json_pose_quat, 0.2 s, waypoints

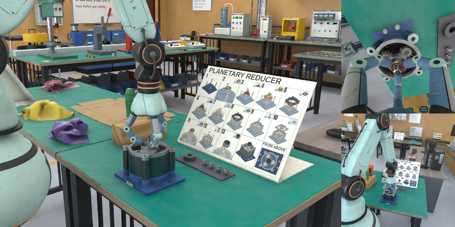R 356 -125 103, 0 0 -100, 67 -74 -1, 27, tips 0 -22 132, 17 10 130, -19 11 131. Base. Camera -205 -858 452, 63 73 -27, 75 -66 0
{"arm": {"position": [0.356, -0.125, 0.103], "rotation": [0.003, -0.933, -0.360, 0.000], "gripper": 0.027, "thumb": [0.000, -0.022, 0.132], "index": [0.017, 0.010, 0.130], "middle": [-0.019, 0.011, 0.131]}, "base": [0.000, 0.000, 0.000]}

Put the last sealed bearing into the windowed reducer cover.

{"arm": {"position": [0.356, -0.125, 0.104], "gripper": 0.012, "thumb": [0.000, -0.021, 0.131], "index": [0.015, 0.009, 0.129], "middle": [-0.017, 0.009, 0.130]}}
